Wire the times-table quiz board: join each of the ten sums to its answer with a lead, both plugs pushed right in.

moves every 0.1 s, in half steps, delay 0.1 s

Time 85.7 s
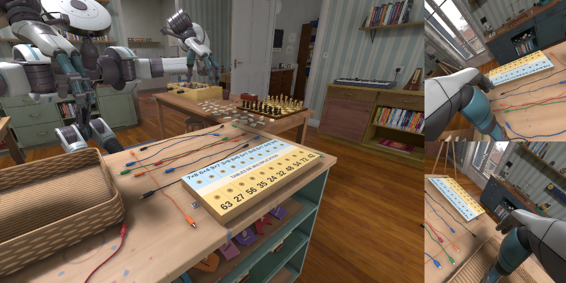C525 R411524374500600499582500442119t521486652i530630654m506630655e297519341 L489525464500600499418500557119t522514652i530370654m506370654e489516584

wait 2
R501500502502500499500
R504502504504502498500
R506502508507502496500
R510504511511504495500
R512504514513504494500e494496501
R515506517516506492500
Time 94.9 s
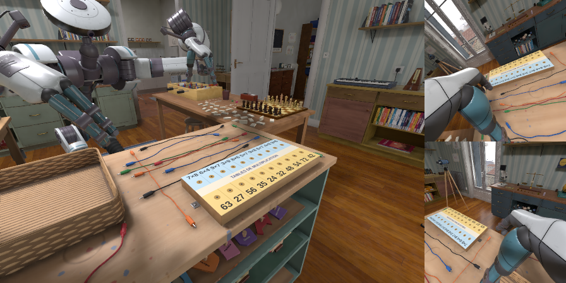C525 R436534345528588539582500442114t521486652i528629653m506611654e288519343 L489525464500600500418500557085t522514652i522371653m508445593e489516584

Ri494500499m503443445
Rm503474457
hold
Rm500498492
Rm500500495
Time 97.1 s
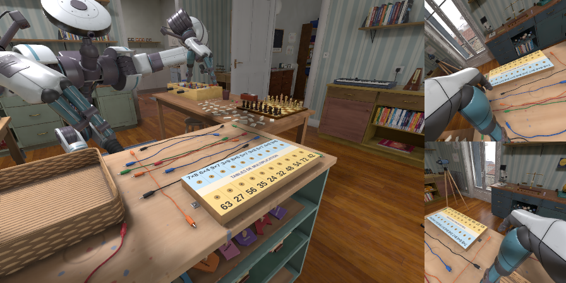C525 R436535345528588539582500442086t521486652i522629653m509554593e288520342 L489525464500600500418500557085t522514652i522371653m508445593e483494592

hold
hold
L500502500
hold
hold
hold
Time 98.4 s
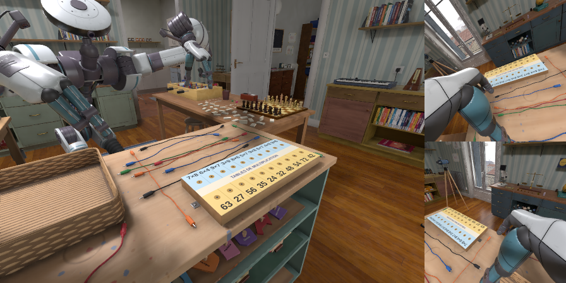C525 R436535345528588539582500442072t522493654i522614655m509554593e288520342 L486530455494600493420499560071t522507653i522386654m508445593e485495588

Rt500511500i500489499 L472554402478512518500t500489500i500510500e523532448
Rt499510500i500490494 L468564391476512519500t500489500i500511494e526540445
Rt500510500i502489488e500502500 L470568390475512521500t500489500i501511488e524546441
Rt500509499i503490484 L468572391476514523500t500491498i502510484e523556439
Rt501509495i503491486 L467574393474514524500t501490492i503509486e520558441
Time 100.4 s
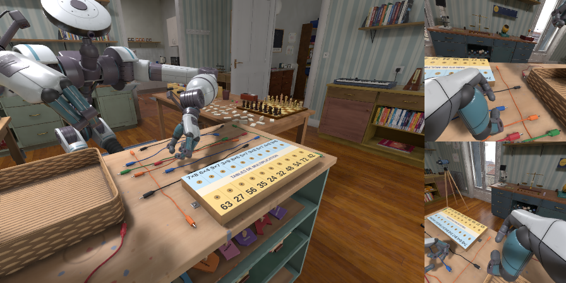C525 R436534345528588539582500442011t524535633i526579635m508554592e288520342 L466583398448577462438497579011t524465633i526421635m509445592e494533554

Rt500501500i500502500 L483526475t500499500
L486528480m500500501
L489526487
L492520493
L496514496
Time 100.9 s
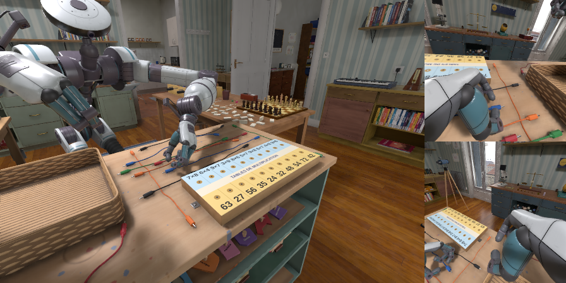C525 R436535345528588539582500442011t524536633i526581635m508554593e288520342 L463590394448577462439498579011t524464633i526420635m509445593e493538549

hold
L500502500
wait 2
L500502500
L500506500
L500508500
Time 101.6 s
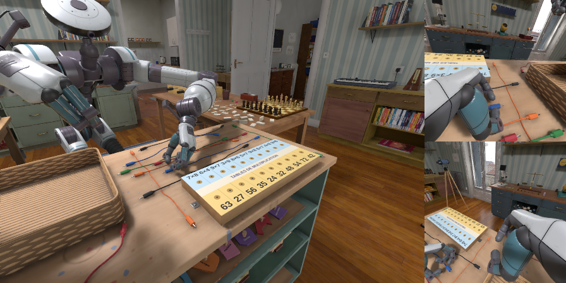C525 R436534345528588539582500442011t524536633i526581635m508554593e288520342 L463591394448577462439498579011t524464633i526420635m509445593e493539549

L500510500
L500510500
L500510500
L500508500e500498500
L500508500
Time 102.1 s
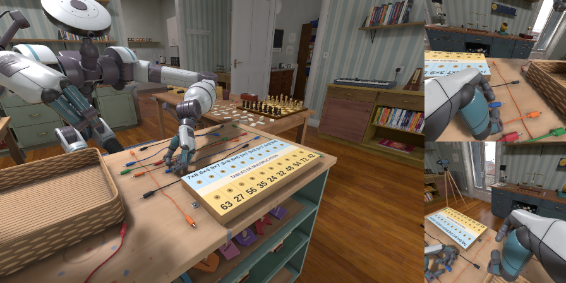C525 R436534345528588539582500442011t524536633i526581635m508554593e288520342 L463593394448577462439498579011t524464633i526420635m509445593e493540549

L502508499
L500510500
L500510500
L500510500
L500500500
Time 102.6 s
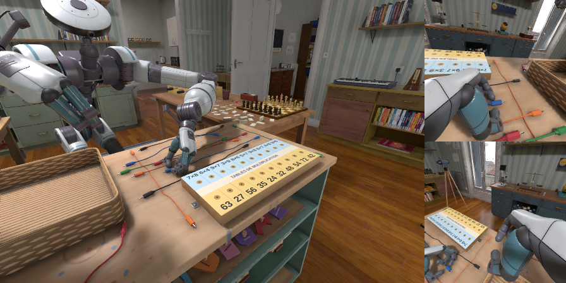C525 R436534345528588539582500442011t524536633i526581635m508554593e288520342 L463595394448577462439498579011t525464633i526420635m509445593e493541549

Li499499500
hold
hold
hold
Li500500501
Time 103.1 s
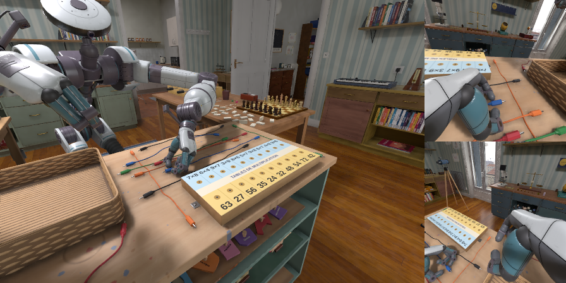C525 R436534345528588539582500442011t524536633i526581635m508554593e288520343 L463595394448577462439498579011t525464633i526420635m509445593e493541549

hold
hold
Lt499496500i500503500
Lt500495500i501505500
hold
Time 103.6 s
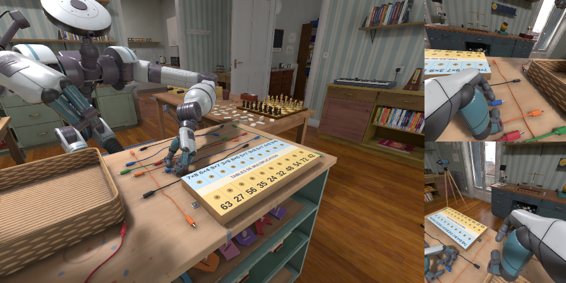C525 R436534345528588539582500442011t524536633i526581635m508554593e288520343 L463595394448577462439498579009t524463633i526421635m509445593e493541549

Li501505500
Li500505500
Lt499498500i500505500
Lt499497500i500505500
Lt500496500i501505500
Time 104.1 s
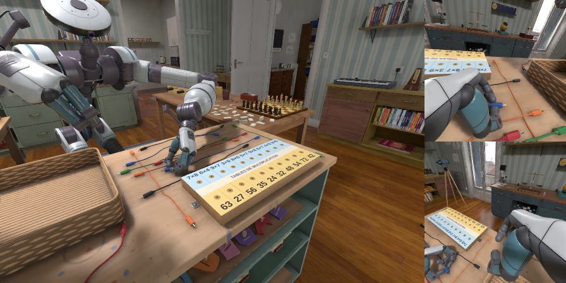C525 R436534345528588539582500442011t524536633i526581635m508554593e288520343 L463595394448577462439498579001t524459633i527429636m509445593e493541549

Lt500499500i500500499
Lt500497499i500503498m500500499
Lt500493497i501507496m500501496
Lt501490495i502511495
Lm500500496
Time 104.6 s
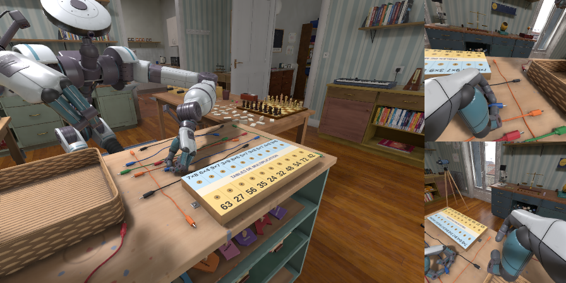C525 R436534345528588539582500442011t524536633i526581635m508554593e288520343 L463595394448577462439498579000t524457633i527431635m509446591e493541549

Lt501492497i502507497m500500496
Lt500495498i501505498m500500496
Li501504498m500500496
Lm500500496
Lm500500496
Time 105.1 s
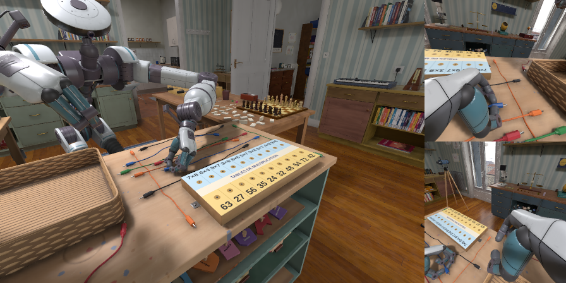C525 R436534345528588539582500442011t524536633i526581635m508554593e288520343 L463595394448577462439498579000t524457633i528432635m509446585e493540549

L500496500m500500496
L503478501
L507456501m500499497
L516432501502500495500
L529418504507498488500e509436496
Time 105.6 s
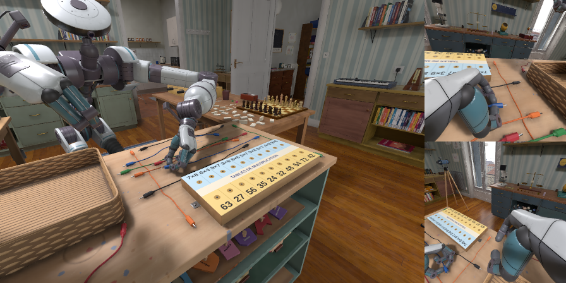C525 R436535345528588539582500442011t524536633i526581635m508554593e288520342 L464589394449577462439498579000t524457633i528432635m509445579e493537549

L548412507515498477500e510414488
L568414511521496470500t500494498i500505498m500499500e507410483
L584426512524496468500t501493497i501506497e504414480
L595438516526496467500t501492497i501507497
L601452515526496467500t501491496i502508496
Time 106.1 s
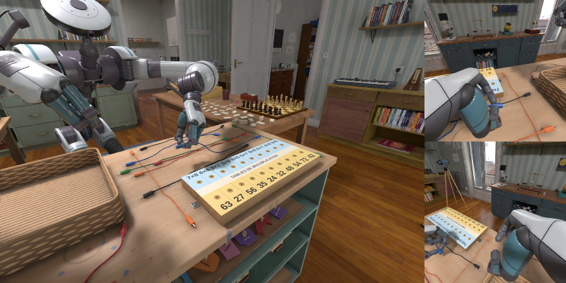C525 R436534345528588539582500442011t524536633i526581635m508554593e288520343 L480570397468591473437500577000t524457634i528432635m509444579e495516546

L604460516525496465500t501490495i501509495
L605466515525496465500e497446475
L606466516525494465500e495444471
L605468515526494467500e493446468
L605468515526494467500e492452466
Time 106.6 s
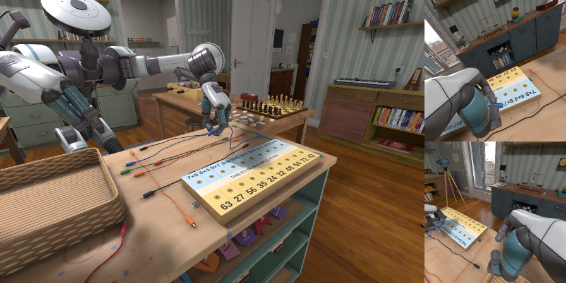C525 R436535345528588539582500442011t524536633i526581635m508554593e288520343 L507560402495600493434502575000t524457634i527432635m509444579e494503540

L606470516526494467500e492458462
L606472516526494467500e491464464
L608472516526494467500e490468462
L606472516526494467500e490472458
L607476518528494466500e489474459
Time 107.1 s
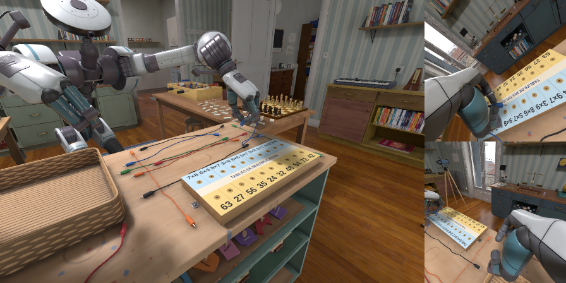C525 R436535345528588539582500442011t524536633i526581635m508554593e288520342 L535552407521596515431504572000t524457634i527432635m509444579e492494531

L609478517528494466500e488476453
L611486516528494466500e488486448
L610496515528494466500e489498445
L614504513528494466500e489510438
L611512508527494469500e487518433
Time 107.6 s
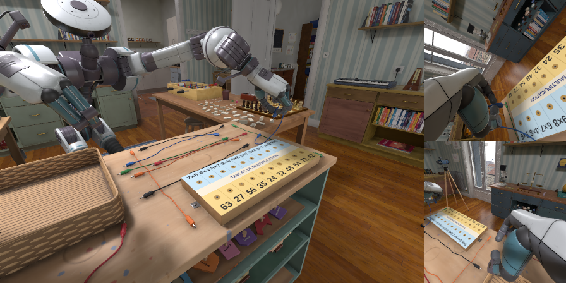C525 R436535345528588539582500442011t524536633i526581635m508554593e288520342 L563548412544581539428506570000t524457634i527432635m509444579e489492518

L602538503524494472500e487538424
L586564493520496477500e486552427
L556588483513500485500e489560438
L528596480505502491500e493558454
L510590484
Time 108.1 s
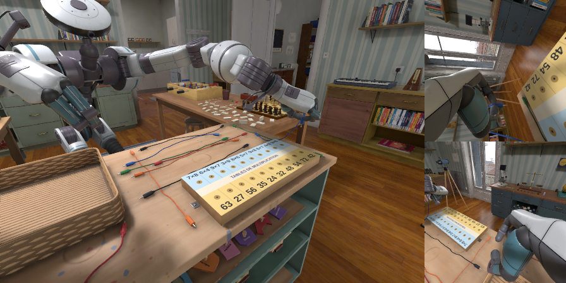C525 R436535345528588539582500442011t524536633i526581635m508554593e288520342 L584559412555565553426507567000t524457634i527432635m509444579e485503502

L504568489
L502538495t500492496i501508496
Lt500495498i501505498m500500499
hold
hold
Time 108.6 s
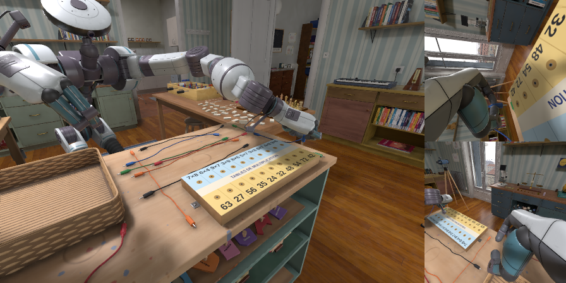C525 R436535345528588539582500442011t524536633i526581635m508554593e288520343 L585570410556564552427508568000t524457634i527432635m509444578e485509500

hold
Lm500500501
L500504500
L500508500
L500512500
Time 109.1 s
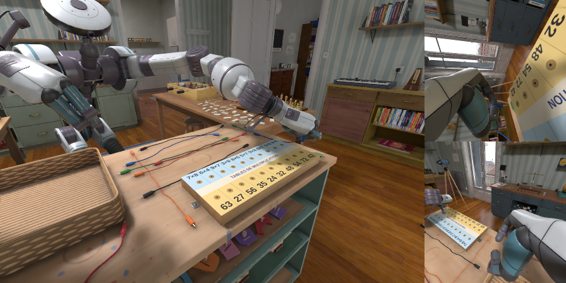C525 R436535345528588539582500442011t524536633i526581635m508554593e288520342 L585571411556564552427508568000t524457634i527432636m509444579e485509500

L500512500499500498500
L500512500
L500512500499500498500
L500512500497500499500
L500512500
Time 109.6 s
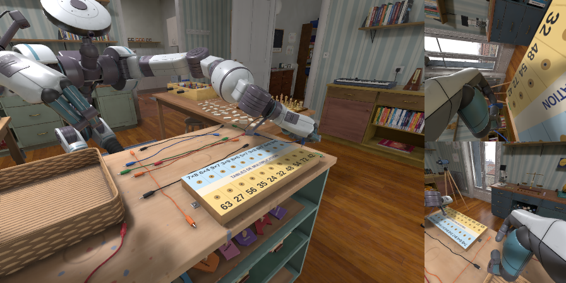C525 R436534345528588539582500442011t524536633i526581635m508554593e288520343 L585574410557564552427510568000t524457634i527432636m509444579e485511500

L503512501
L502512499
L502512499
L499510498
L500510500
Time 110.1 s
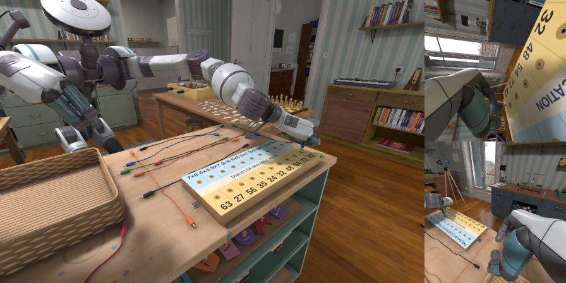C525 R436535345528588539582500442011t524536633i526581635m508554593e288520342 L585577410557565551427510568000t524457634i527432636m509444579e485513500

L500512500
L500512500
L496510497
L496506497e497494495
Li501505497e498496496
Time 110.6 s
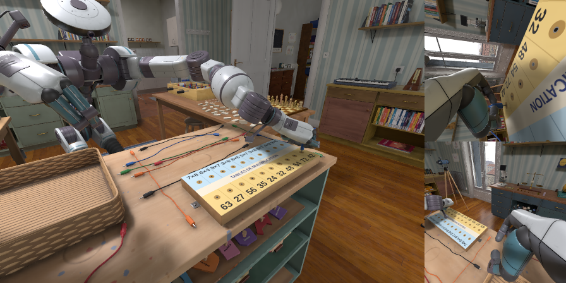C525 R436534345528588539582500442011t524536633i526581635m508554593e288520343 L585579410557565551427510568000t524457634i527432636m509444579e485514499

Lt501493497i501506497
Lt501494497
L500502500t501493497
Li501507496
hold
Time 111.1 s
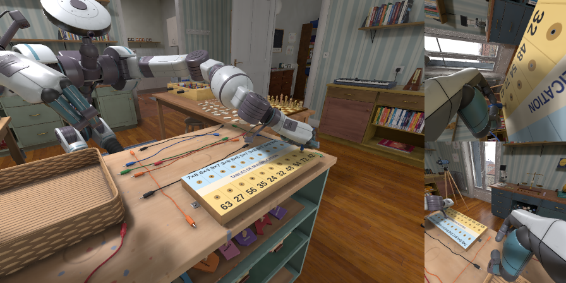C525 R436534345528588539582500442011t524536633i526581635m508554593e288520343 L585579410557565551427510568000t523457634i527432636m509444579e485513499

L501502502
hold
hold
Lt501492496
Lt501490495i502510495
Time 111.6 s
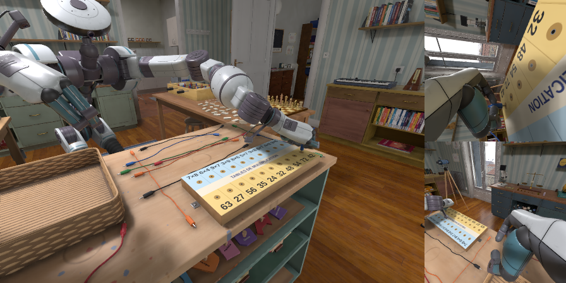C525 R436534345528588539582500442011t524536633i526581635m508554593e288520343 L585579410557565551427510568000t523457634i527432635m509444579e485513499

L501508502t502485493i503514492
L501512502
L501516502t502484492i503515491
L503520501
L503524501
L500522500
